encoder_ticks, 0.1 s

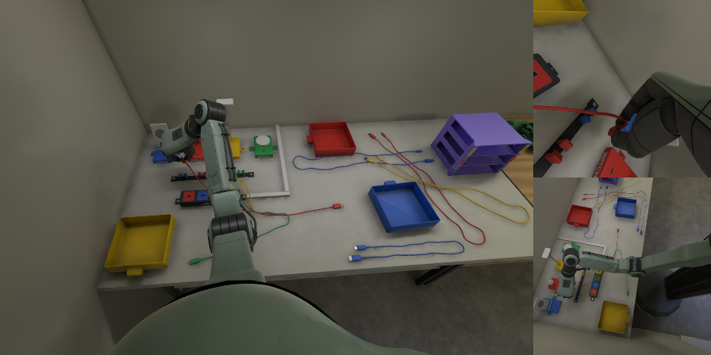R joints 4 40 75 39 -92 -85, 769 86 71, 35 1 -94, 10 99 5, 0, tips 19 42 148, 22 70 150, 8 54 76, -14 52 67. Torso joints 547. Base. Head -17 51. Camera 102 -22 720, 60 -18 -78, -29 -96 0
2091,2504,2905,2490,1001,1084,0,19,42,148,22,70,150,8,54,76,-14,52,67,547,0,0,2048,1854,2634

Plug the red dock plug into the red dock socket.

2096,2567,2792,2482,1016,1144,0,21,56,144,24,56,145,8,54,76,-14,52,67,547,0,0,2048,1855,2633
